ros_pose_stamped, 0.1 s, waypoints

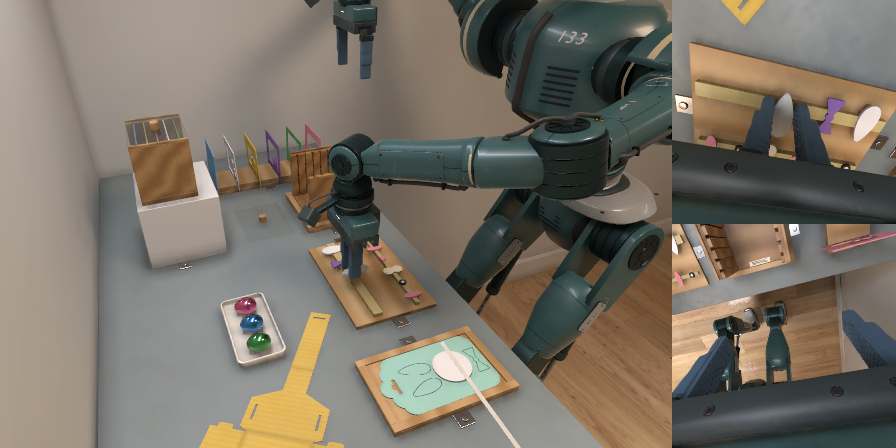R 389 -245 304, 0 0 -100, 0 -100 0, 110. L 530 84 49, 1 0 -100, 1 -100 0, 21. Base. Camera 803 724 575, -30 -79 -53, -93 36 -1
right_pose: {position: {x: 0.3886, y: -0.2453, z: 0.3043}, orientation: {x: -1.000, y: 0.000, z: 0.000, w: 0.000}}
right_gripper: {position: 0.1100}
left_pose: {position: {x: 0.5304, y: 0.0837, z: 0.0490}, orientation: {x: -1.000, y: -0.007, z: -0.005, w: 0.000}}
left_gripper: {position: 0.0205}
base: {forward: 0.0000, left: 0.0000, turn_left: 0.000}

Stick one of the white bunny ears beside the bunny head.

right_pose: {position: {x: 0.3886, y: -0.2449, z: 0.3045}, orientation: {x: -1.000, y: 0.000, z: 0.000, w: 0.000}}
left_pose: {position: {x: 0.5299, y: 0.1694, z: 0.0578}, orientation: {x: -1.000, y: 0.000, z: 0.000, w: 0.000}}
left_gripper: {position: 0.0170}
base: {forward: -0.0004, left: 0.0002, turn_left: 0.000}
